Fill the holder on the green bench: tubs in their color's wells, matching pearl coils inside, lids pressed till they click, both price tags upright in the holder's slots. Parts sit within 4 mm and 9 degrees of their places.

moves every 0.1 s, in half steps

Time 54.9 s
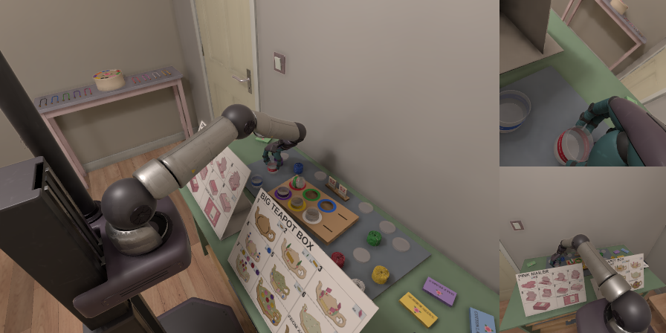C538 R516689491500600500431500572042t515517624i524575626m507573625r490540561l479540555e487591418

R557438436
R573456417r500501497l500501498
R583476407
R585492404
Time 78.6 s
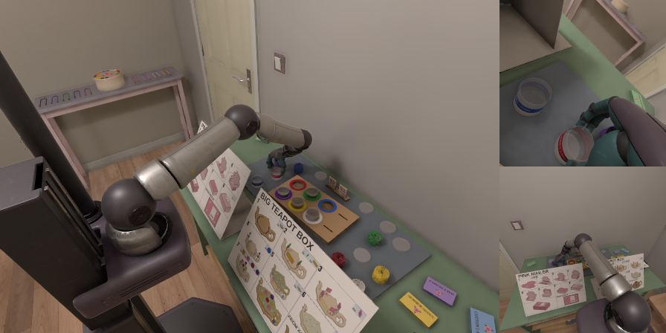C538 R520693484500600500431500572043t515517624i524575625m506575625r490540563l480539557e490592415

R504462493i499491499r500500497
R520440477r500500497l500500498
R540430458r500500497l500500498e510460478
R565442436e521474468
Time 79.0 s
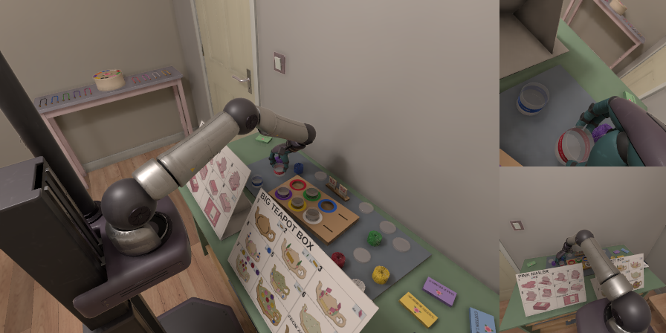C538 R524684480500600500431500572042t515517624i524575626m506574625r491540559l479539554e490586413

R581462422m500495499r500501497l500501498e531496462
R587488416e540518458
R582506420e540534463
R561520438r499501499l500501499
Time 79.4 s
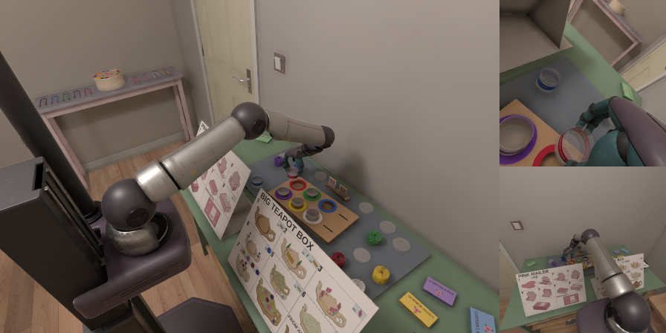C538 R537682467500600500431500572042t515517624i524575626m506574625r491541557l479540552e496586407

R540524458
R519518479
Rr500501499l500501499
hold
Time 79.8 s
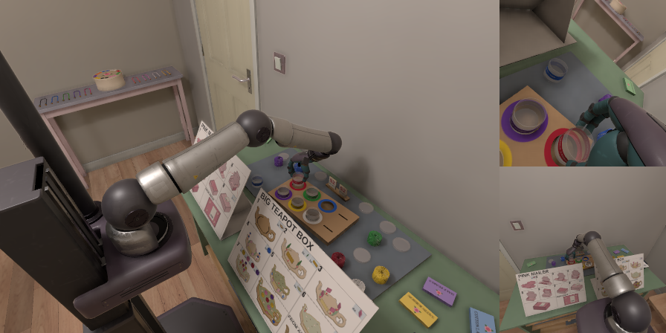C538 R541685464500600500431500572042t515517624i524575626m506574625r490542556l478542551e498591405

hold
R499504497
R499510497
R499512497
R499510497
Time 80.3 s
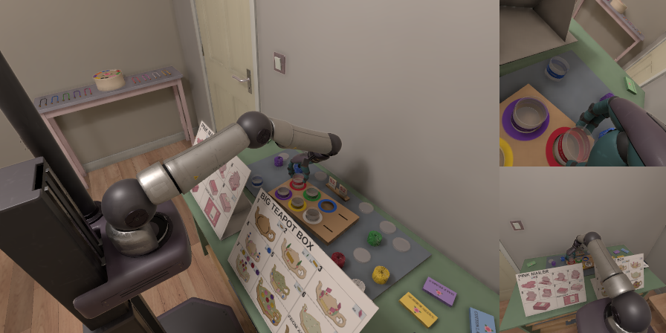C538 R541687464500600500431500572042t515517624i524575626m506574625r490542556l478542551e499592405

R498508496
R498508496
R499510497
R498514499
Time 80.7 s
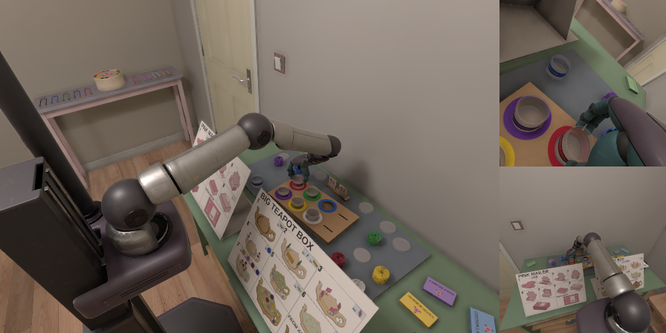C538 R541688463500600500431500572042t515517624i524575626m506574625r490542556l478542551e499593405

R498516499
R498516499t500510498i500494499m500496499r500501500
Rt500503500i500498500m500499500
R499504497t500499500i500501500m500501500r500499500
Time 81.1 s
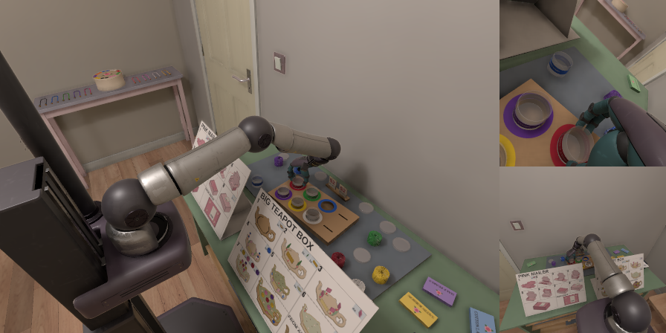C538 R541691464500600500431500572044t515516624i524575626m506575625r490543556l478542551e499595405

Rt500497500i500503500m500503500r500499500
Rt500495500i500505500m500505500
Rt500495500i500507500m500506500r500499504l500498504
Rt500497500i500505500l500499503
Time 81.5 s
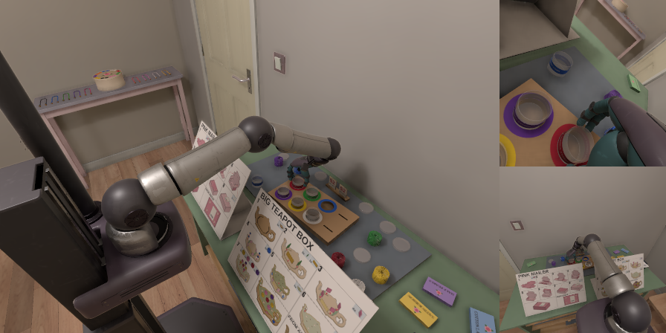C538 R541691464500600500431500572055t515511624i524581626m506581625r490541558l478541553e499595405

Rr500499507l501498505
R499496497t500501500
R499478497r500500504l500500502
R494458499t500499500i499502500m500502500r500500502l500500502
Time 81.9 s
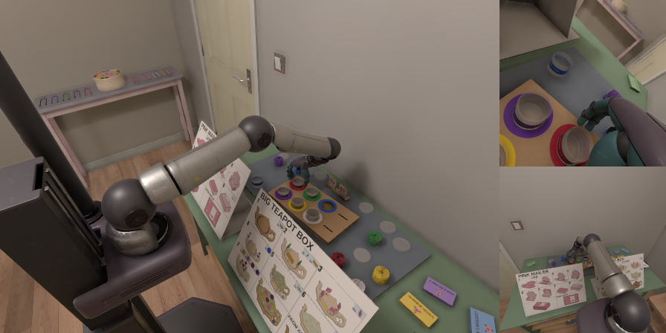C538 R541690464500600500431500572056t515512624i524582626m506582625r490540564l478540556e499595405

R468436503500496500500r500500502
R437430510500492500500i500501500l500500502
R401442517500488500500l500500502
R375464521500484500500
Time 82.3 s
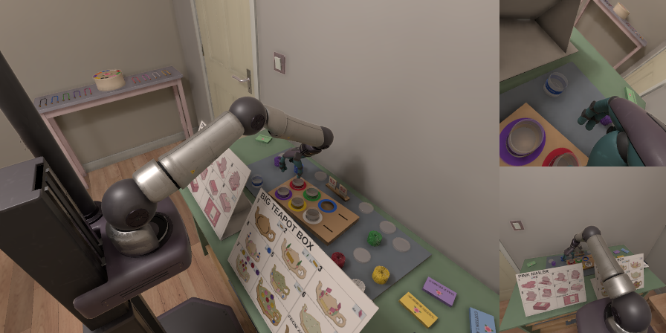C538 R531680466500600500428500569059t515510624i524584626m506584625r490540566l478540559e495582406

R358484522500480500500e443424527
R354498525500480500500e442438529
R360510523500480500500e446456529
R371522521500484500500e456474528
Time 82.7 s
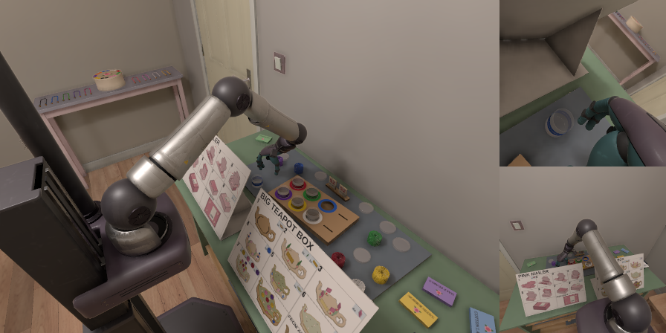C538 R508680470500600500421500561059t515510624i524584626m506584625r490540566l478540559e486570410

R404532514500488500500
R438534508500492500500
R470526504
hold
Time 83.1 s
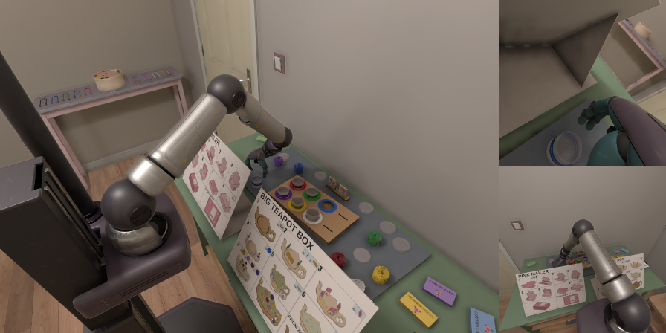C538 R498685472500600500418500557059t515510624i524584626m506584625r490540566l478540559e482570413

R497504498
hold
hold
R500516496502500501500
R500532496t500501500
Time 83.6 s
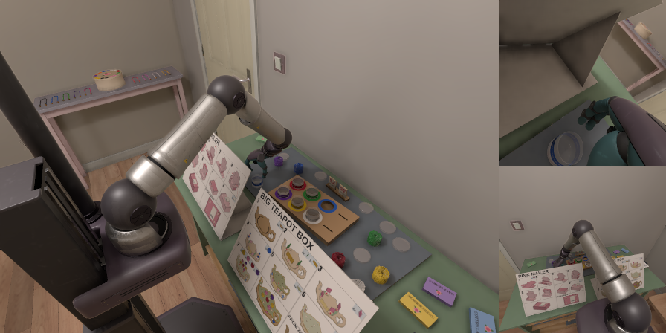C538 R497686472500600500418500557059t515510624i524584626m506584625r490540566l478540559e483570413

R502542497t501505500i500498500m500498500
R501540498t500502500i500497500
R499526497t500505500m500498500
Rt500499500i500500499m500500501
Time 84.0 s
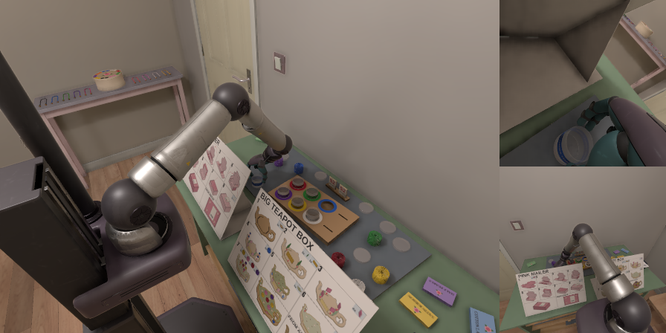C538 R498693472500600500418500557052t515514624i524581626m506582625r490540566l478540559e485575414

Rt500499500i500499500m500499500
R499500497t500504500i500495500m500494500
Rm500495500
Ri500495500m500495500
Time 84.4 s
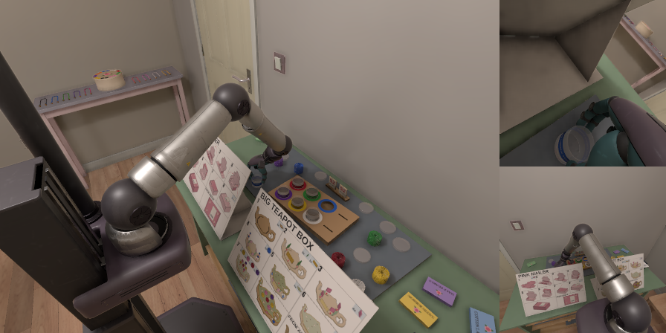C538 R498693472500600500418500557046t515517624i524577625m506577625r490540566l478540559e485576414

Rt500504500i500495500m500495500
Rt500501500i500499500m500499500
Rt501506499i499498499m500498499l501500499
Rt501511498i499496499m500497498r500500497l501500498
Rt501513498i499494499m500495498l501500497
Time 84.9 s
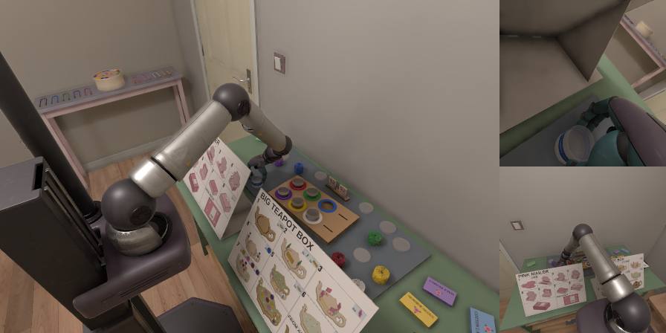C538 R498693472500600500418500557043t515518624i524577625m506575625r490540564l479540558e485576414

R499494497r500500497
R500478496500502500500t501512498i499492499m500494499r500500497l500500498
R503458495500504500500r500500497l500500498
R520428486500510500500r500500497l500500498
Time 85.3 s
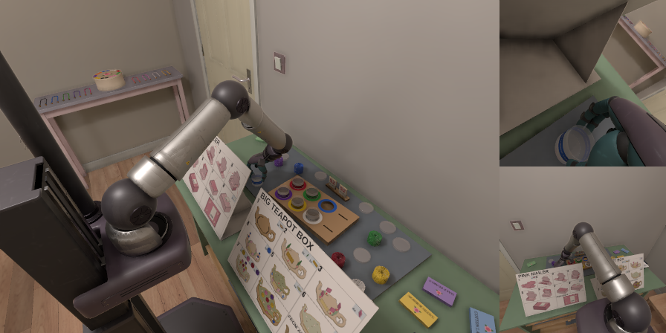C538 R498689472500600500419500558042t515518624i523576625m506575625r490540561l479540555e484574414

R539408476500516500500e490436469
R568410458500524500500t500512498i500493499r500501497l500501498e501440459
R589424445500528500500e511454453
R609448434500532500500e526476450
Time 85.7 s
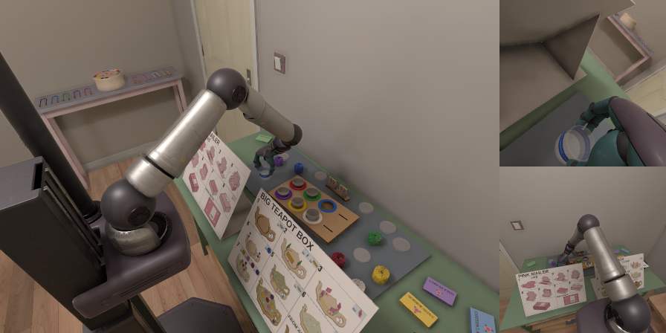C538 R509676465500600500427500568042t515518624i524576625m506575625r491541558l479541553e484564407

R617466429500534500500r499501498l500501498e534492453
R622482427500536500500e540506454
R622492427500538500500e543514458
R623498425500538500500r500502499e544522459
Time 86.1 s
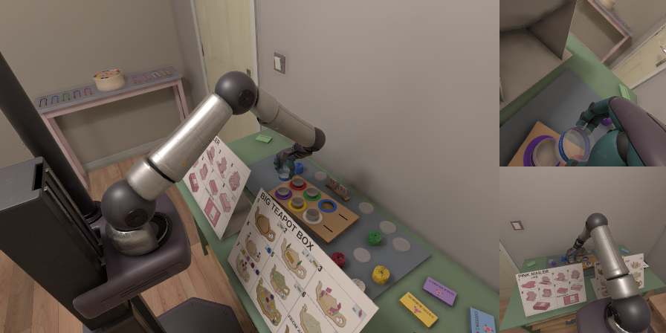C538 R529673454500600500442500582042t515518624i524576625m506575625r490542556l478542551e490563399

R623498425500538500500e544526459
R623498425500536500500e544532459
R622498424500534500500e543538460
R621502426500532500500
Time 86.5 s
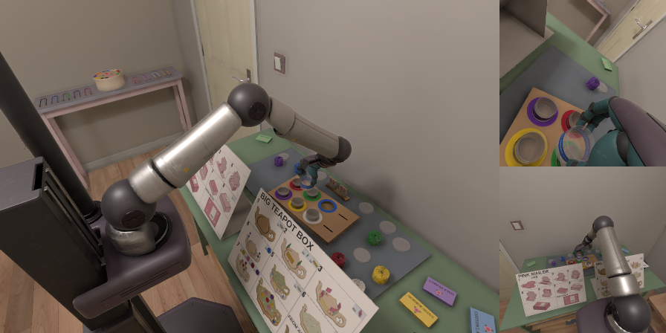C538 R549673442499600500460500592042t515518624i524576625m506575625r490543555l478542551e497568393

R617510429501528498500
R598534441501524498500
R571560456501518498500
R540568474
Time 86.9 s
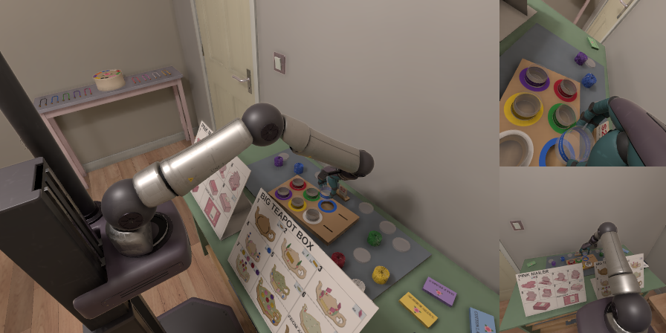C538 R564679432500600501473499596042t515518624i524576625m506575625r490543555l478542551e504578387

R517560487
R504536498
R498516499
hold
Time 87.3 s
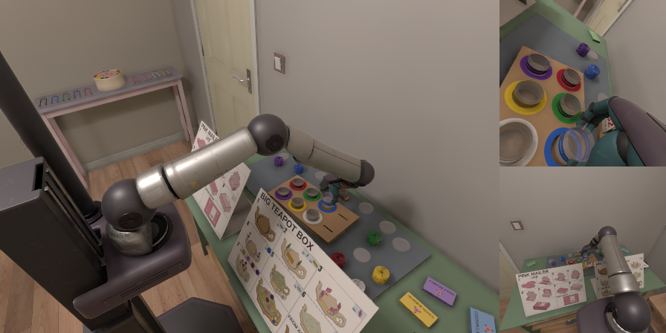C538 R566685432500600501474499596042t515518624i524576625m506575625r490543555l478542551e507584386

hold
hold
R498504499t502512498
R497508498
R498512496
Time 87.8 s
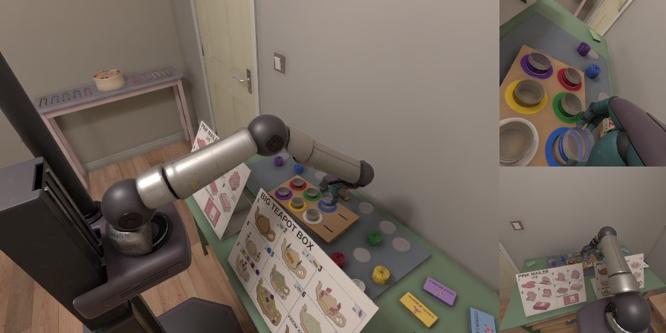C538 R566686432500600501474499596042t515518624i524576625m506575625r490543555l478542551e507584386

R498510496
R499508497
R498508499
R498510499
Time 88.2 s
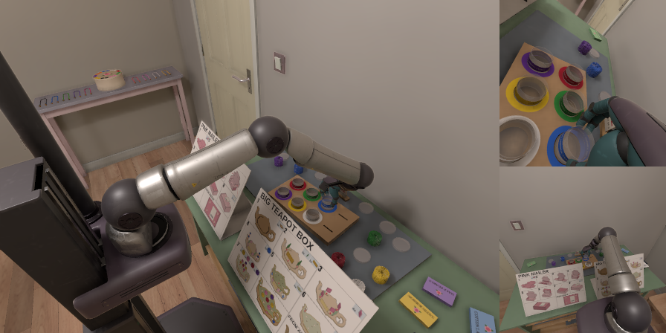C538 R566688432500600501474499596042t515518624i524576625m506575625r490543555l478542551e507586386

R498514499
R498516499
R498516499t500509499i499495500m500496500
R498510499t500503500i500498500m500499500
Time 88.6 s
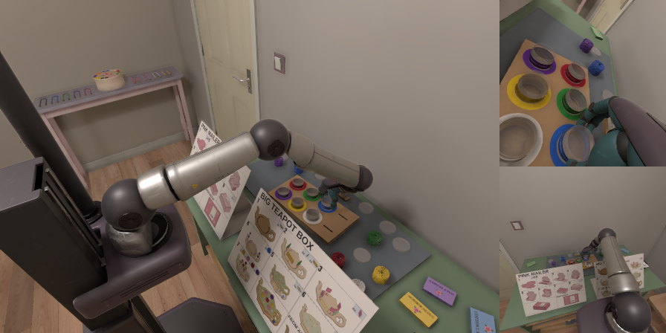C538 R566691432500600501473499596043t515518624i524576625m506575625r490543555l478542551e508588386

Rt500499500i500501500m500501500
Rt500497500i500503500m500503500
Rt500495500i500505500m500505500
Rt500494500i500505500m500506500r500498504l500500503
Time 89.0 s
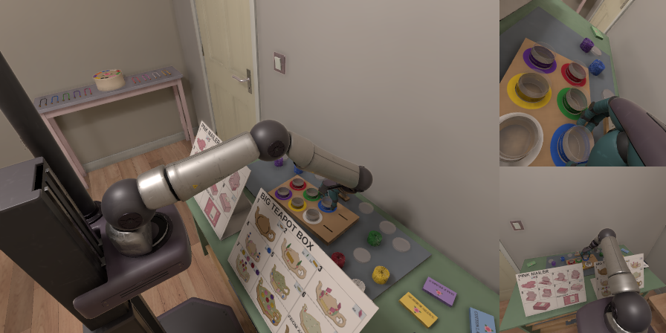C538 R566691432500600501474499596051t515514624i524580625m506579625r490543556l478542551e508588386

Rt500496500i500503500m500504500l500499503
Rr500498507l501498506
R499496497r500500504l500499503
R499478497r500500502l500500503
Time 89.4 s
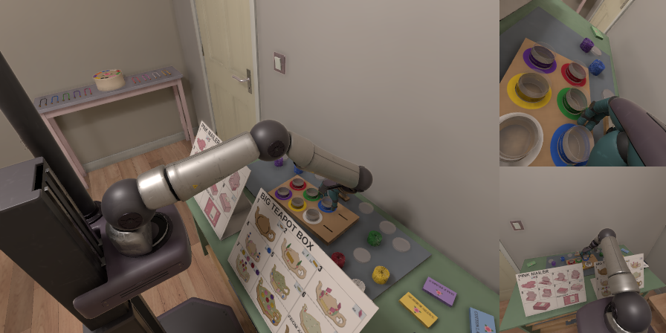C538 R566691432500600501474499596056t515511624i524582625m506582625r490541562l478540556e508588386

R498458492t500501500r500500502l500500502
R500438468500496500500e491456492
R500432436500492500500r500500502
R504444396500484500500r500500502l501500501
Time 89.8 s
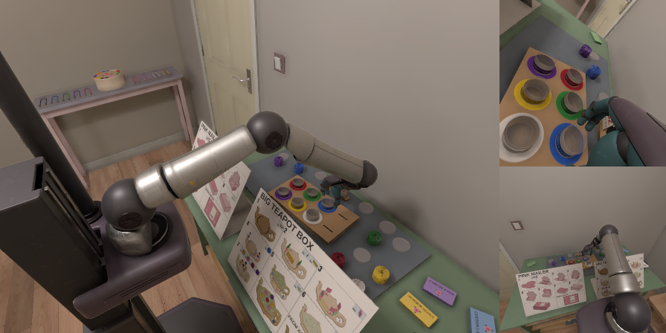C538 R566682426500600501471500596055t515512624i524582625m506582625r490541564l478540558e507582384

R505464371499480502500
R506484356499476502500r500499501
R507492352499474502500r500499501l500499501
R505496351500472500500
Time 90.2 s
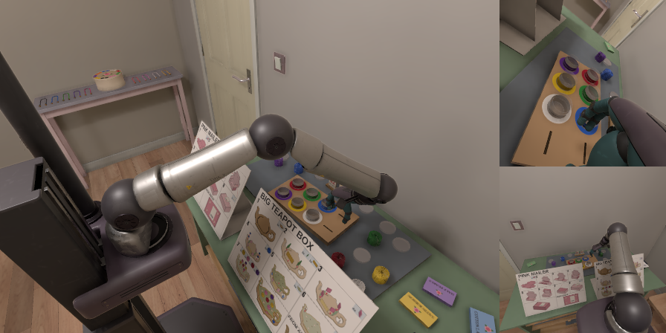C538 R567679403500600500459500591055t515512624i524582625m506582625r490540566l479539559e508578374

R505498351500470500500e518520441
R505498351500470500500
R505500351499472502500
R505504351497472501500
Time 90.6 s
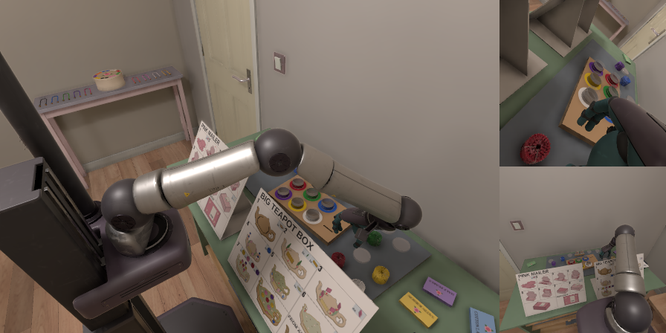C538 R568679379500600501444500583055t515512624i524582625m506582625r490540566l479539560e511581364

R505508351499474502500
R505518358500476500500
R505528371500480500500
R502538404498484499500
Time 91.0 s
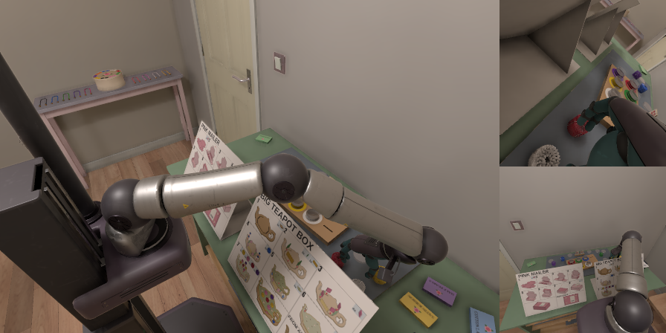C538 R569682356500600500434499575055t515512624i524582625m506582625r490540566l479539560e513589352

R500538440498490499500
R498528471498494499500
hold
hold
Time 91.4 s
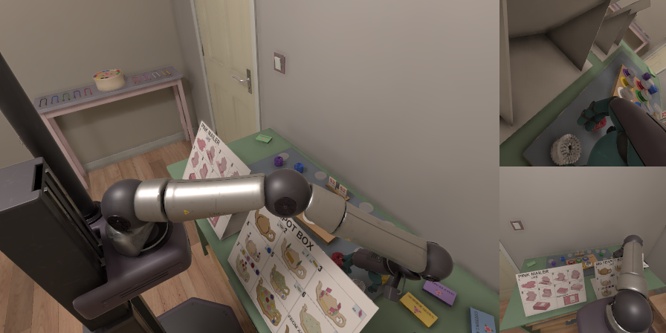C538 R569687350500600500431500572055t515512624i524582625m506582625r490540566l479539560e514595349

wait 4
R498498503
hold
hold
R499512502
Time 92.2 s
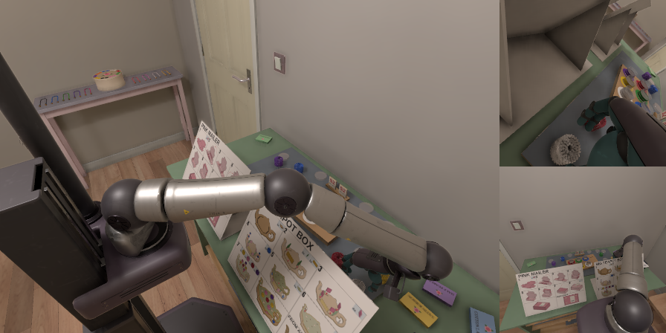C538 R569687351500600500431500572055t515512624i524582625m506582625r490540566l479539560e514595349

R499526502
R500536500t500505500i499497500m500498500r500500499l500500499
R500534500t500503500m500497500r500501500l501500500
R498524499t500505500r500500499l500500499
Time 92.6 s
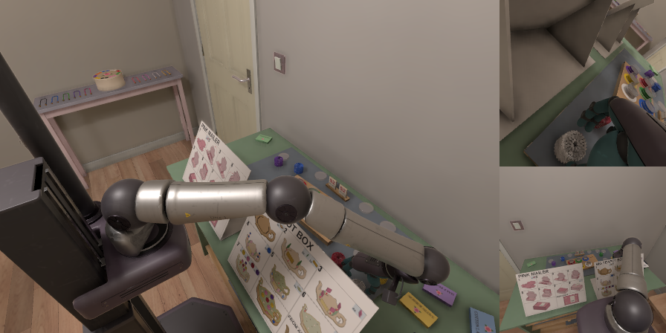C538 R569692351500600500431500572050t515515624i523580625m506580625r490540566l479539559e515600348

R497512501t500499500m500499500r500500501l500500501
Rt500499500m500499500
Rt500504500i500494500m500494500
Rt500503500i500496500m500495500
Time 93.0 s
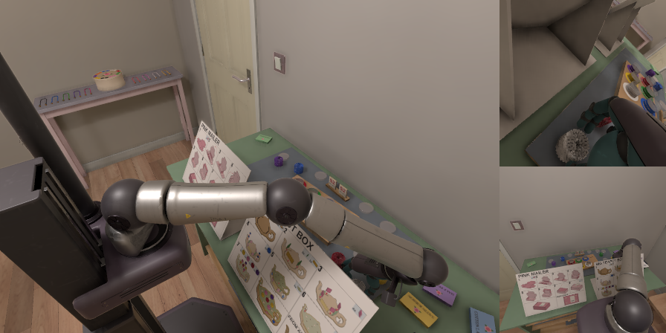C538 R569693351500600500431500572044t515517624i523576626m506576625r490540567l478539560e515601348

Rt500506500m500498500r500500499l501500499
Ri500495500m500496500
Rt500504500m500495500
Rt500499500i500498500m500495500
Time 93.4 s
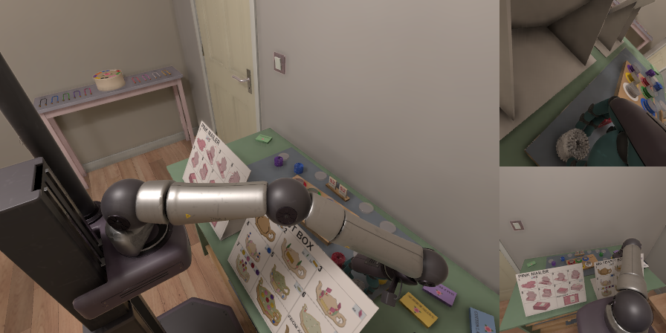C538 R569693351500600500431500572038t515520625i523573626m506572626r490540566l479539559e515601348

Rt500504499i500499499m500500499
Rt501510498i500497499m500499499r500501498l500501498
R497496501t501511498i500496499m500498499r500500497l500500497
R497480501
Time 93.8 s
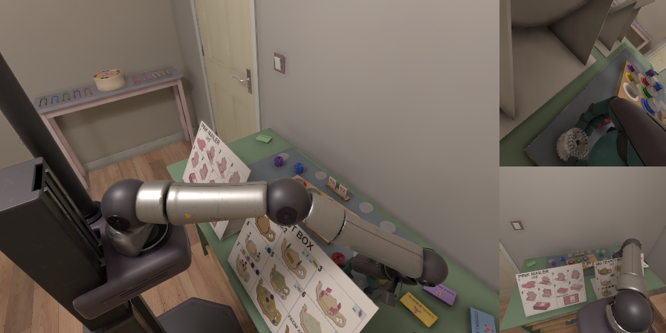C538 R569693351500600500431500572036t515521624i524573625m506572625r490540563l479539557e515601348

R495460504t500508499i499494499m500496499r500500497l501500498
R492430518r500500497l501501498e496440523
R486412540l501501498
R476410569r500500497l500500498
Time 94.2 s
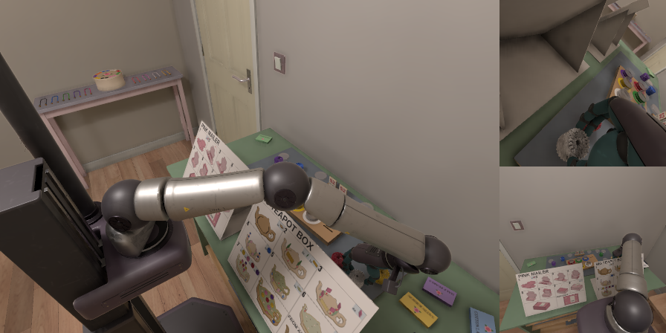C538 R568682354500600500431500572036t515521624i523573625m506572625r491540560l480540555e514593351

R469422595
R462444614i500495499r499501497l500500498
R459464624
R457480627e479452569
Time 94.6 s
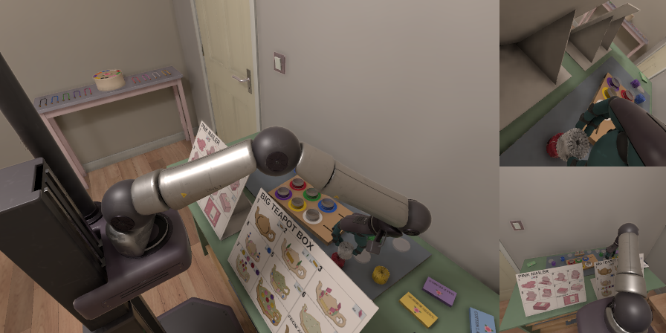C538 R563674372500600500431501572036t515521624i524573625m506572625r490541558l479540552e510578361

R456490629r500501499l500501499e479462569
R458496630502500501500e479472569
R457498632
R458500630t501509498r500501499l500501499
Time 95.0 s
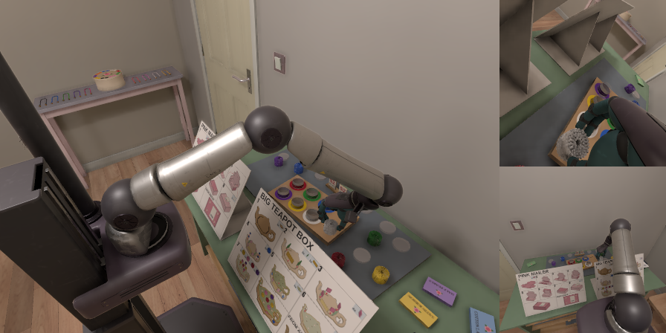C538 R557673394500600500431500572036t515521624i524573625m506572625r490541557l478541552e507572372

R458504630
R460510622
R463516613
R470522584
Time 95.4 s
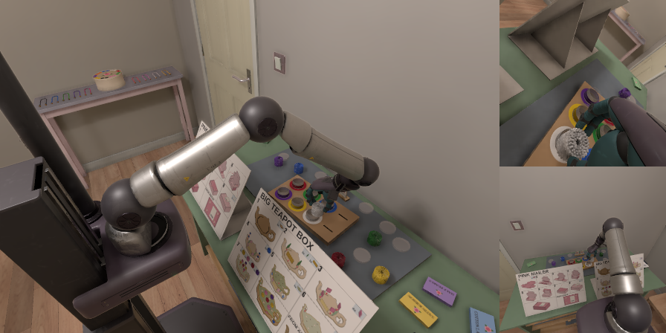C538 R551675414500600500431500572036t515521624i524573625m506572625r490542556l478542551e504571381

R480522555e495518534
R490516526
R496508511
hold
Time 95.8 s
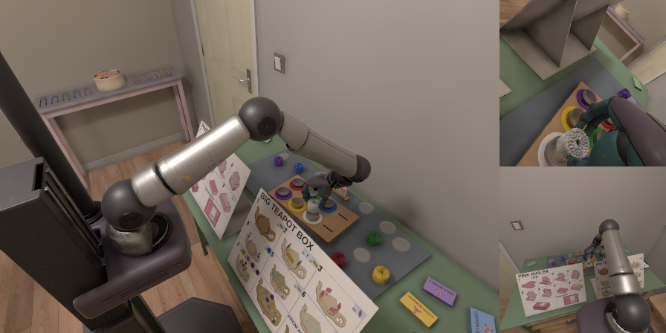C538 R549678419500600500431500572036t515521624i524573625m506572625r490542556l478542551e503573385

R498500499
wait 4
R500500496
hold
hold
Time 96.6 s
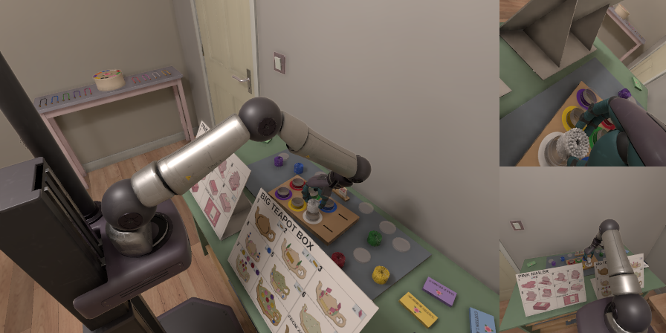C538 R549678419500600500431500572036t515521624i524573625m506572625r490542556l478542551e503573385

Rt502509499r499501500
hold
hold
R500502500497500498500
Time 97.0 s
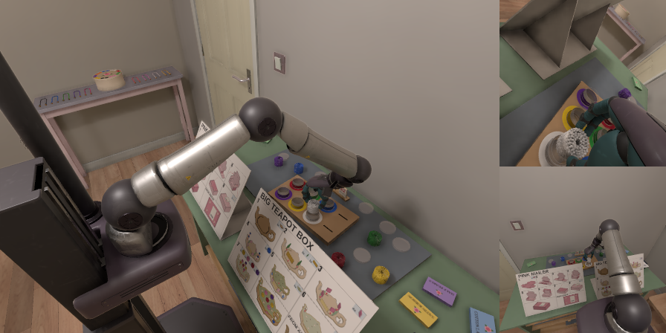C538 R549678419500600500431500572036t516521624i524573625m506572625r489543556l478542551e503574385

R499506502493500496500
R499510502
R499510502
R498508499
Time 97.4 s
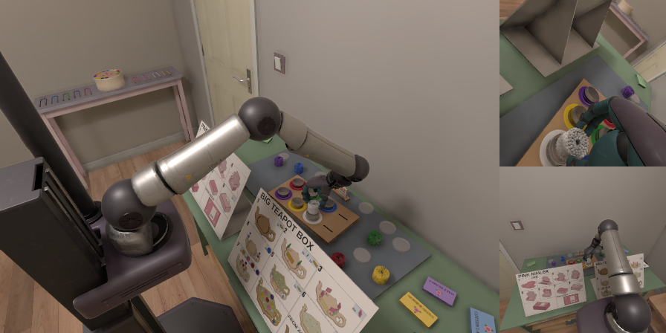C538 R549680419501600497431503572036t516521624i524573625m506572625r489543556l478542551e503574386

R498508499
R498512499
R498520499
R499524497
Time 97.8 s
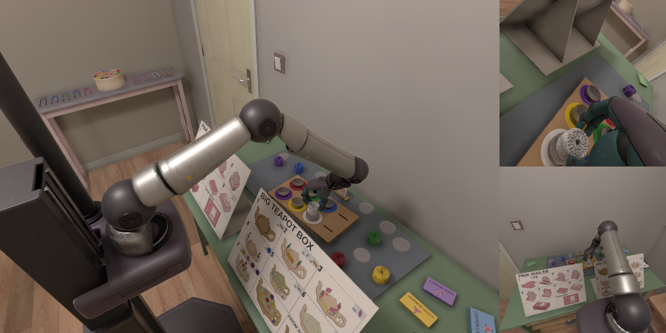C538 R549682420501600497431503572036t516521624i524573625m506572625r489543556l478542551e503575387

R499528497
R499524497
R498518499t500506499i499496500m500498500
R498510499t500502500i500499500m500499500
